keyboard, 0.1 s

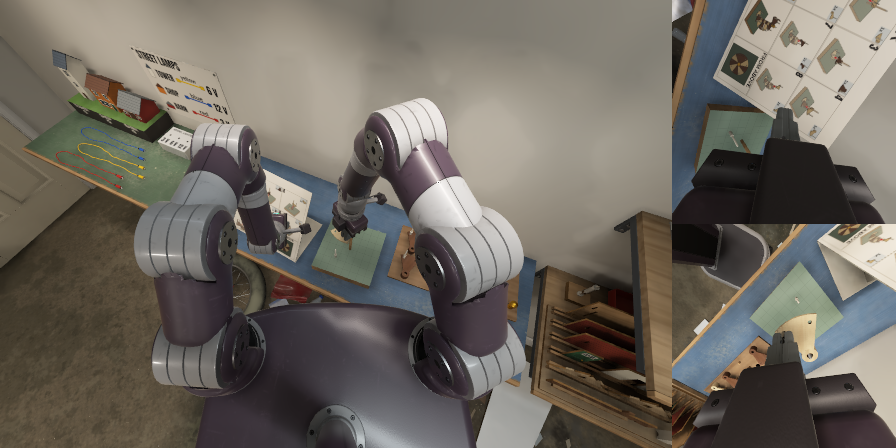R 33 738 391, -4 100 -1, -57 -1 82, 4. L -163 779 447, 4 77 64, 5 -64 77, 0. Base. Camera 1004, 0 87 50, 100 0 0

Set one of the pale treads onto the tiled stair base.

R> f2 x4
